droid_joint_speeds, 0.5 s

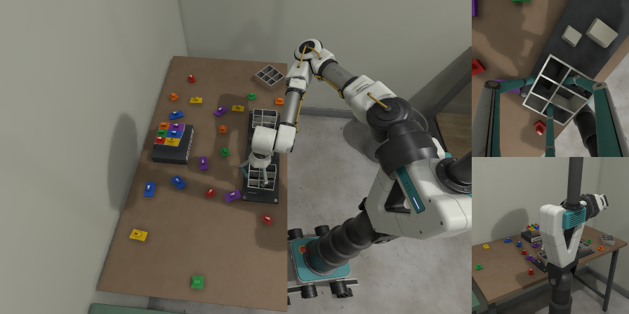R joints 60 75 -88 141 63 -79 -100, 354 -285 925, 0 0 -100, -98 21 0, 55, tips 0 -40 199, 27 15 199, -27 15 198. Torso joints 473. Base. Camera 503 196 1946, -6 -50 -86, -99 12 0

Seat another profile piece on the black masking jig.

[-0.04, -0.04, -0.02, -0.05, -0.04, 0.03, 0.00, 0.77, 0.000, 0.000, 0.000, 0.000, 0.000, 0.000, 0.000, 0.000, 0.000, 0.000, 0.000, 0.000, 0.000]
